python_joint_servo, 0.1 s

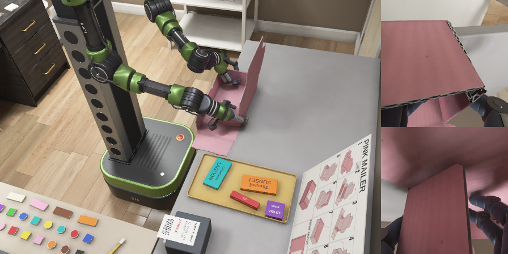R joints 0 -5 87 27 -24 -153, 562 -110 26, 38 64 -67, -88 48 -3, 58, tips 0 -37 145, 12 43 144, -12 34 146. L joints -41 3 82 -63 -98 -45, 504 81 39, 55 22 -80, 2 96 28, 8, tips 0 13 142, 12 -14 144, -12 -10 143. Torso joints 694. Base. Camera 818 -1085 1096, -29 60 -75, 93 35 -9
right.servo_j([0.000, -0.087, 1.510, 0.476, -0.418, -2.667])
right.gripper.move(0.058)
right.move_thumb(0.000, -0.037, 0.145)
right.move_index(0.012, 0.043, 0.144)
right.move_middle(-0.012, 0.034, 0.146)
left.servo_j([-0.708, 0.055, 1.433, -1.098, -1.715, -0.779])
left.gripper.move(0.008)
left.move_thumb(0.000, 0.013, 0.142)
left.move_index(0.012, -0.014, 0.144)
left.move_middle(-0.012, -0.010, 0.143)
torso.move(0.694)
base.move(0.000, 0.000, 0.000)

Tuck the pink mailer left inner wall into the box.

right.servo_j([-0.014, -0.092, 1.467, 0.501, -0.346, -2.731])
right.gripper.move(0.044)
right.move_thumb(0.000, -0.036, 0.145)
right.move_index(0.012, 0.035, 0.146)
left.servo_j([-0.681, -0.016, 1.544, -1.028, -1.626, -0.716])
left.gripper.move(0.000)
left.move_thumb(0.000, 0.000, 0.137)
left.move_index(0.012, -0.007, 0.142)
left.move_middle(-0.012, -0.001, 0.140)
torso.move(0.693)
